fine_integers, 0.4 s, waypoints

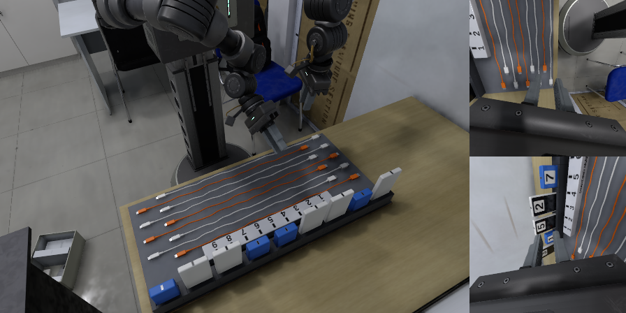R 575 -6 958, 83 11 -54, -52 -16 -84, 20. L 485 145 995, -13 -4 -99, -95 30 11, 25. Base. Camera 1014 -352 1529, -61 29 -74, 47 88 -5
57491,-568,95812,-17791,14249,-8541,2007,48511,14453,99489,17808,-24249,-629,2454,0,0,0

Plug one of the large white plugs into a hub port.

57908,1719,92347,-19842,7816,-9515,2007,51078,15261,96937,21639,-20897,-850,2454,16,0,-1
